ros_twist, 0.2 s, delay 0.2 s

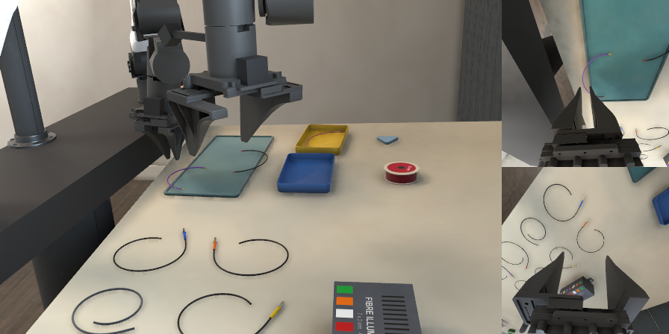R 418 -206 165, -1 -2 -100, 61 79 -2, 75. L 229 36 51, -8 -14 -99, 100 3 -9, 15. Camera 661 -813 380, -30 88 -36, 95 29 -7

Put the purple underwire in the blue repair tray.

right_twist: {linear: {x: 0.000, y: 0.000, z: 0.000}, angular: {x: 0.00, y: 0.00, z: 0.00}}
right_gripper: {position: 0.075}
left_twist: {linear: {x: 0.000, y: -0.001, z: -0.005}, angular: {x: 0.00, y: 0.00, z: 0.01}}
left_gripper: {position: 0.015}
